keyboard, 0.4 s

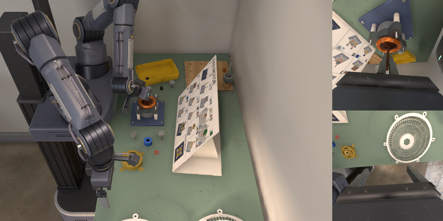R -171 830 485, 0 100 0, 0 0 -100, 110. L -87 957 1007, 34 74 58, -86 0 50, 7. Base. Camera 1086, 0 73 69, 100 0 0

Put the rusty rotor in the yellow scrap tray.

L> r50 x7
